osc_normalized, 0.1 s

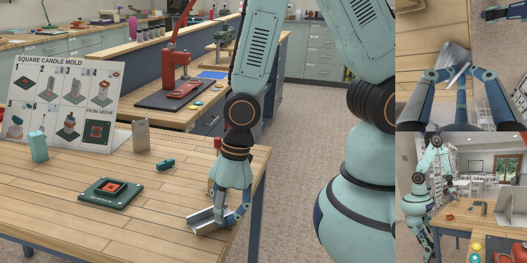R 263 169 26, 8 12 -99, -80 60 1, 8, tips 0 -13 147, 10 7 147, -9 6 147. Base. Camera 75 789 507, 35 -85 -39, -93 -38 0

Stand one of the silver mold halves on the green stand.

[0.000, 0.000, 0.000, 0.000, 0.000, 0.000, 0.82, 0.000, 0.055, -0.047, -0.061, -0.034, -0.068, 0.064, -0.041, -0.072, 0.000, 0.000, 0.000]
